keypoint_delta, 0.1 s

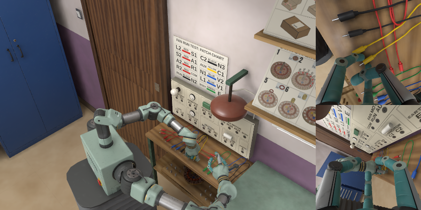R 233 1346 1165, -8 4 100, 0 100 -4, 39, tips 0 -28 146, 24 14 147, -24 14 147. L 130 1533 1342, 14 97 22, 52 -26 81, 28, tips 0 -29 102, 16 -10 146, -16 -10 146. Base. Camera 1551, -4 63 78, 100 7 0

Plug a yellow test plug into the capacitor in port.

R500500500t500500501i500500500m500500500 L500501500502500504497502497t500500500i501499502m501500501 B500500500
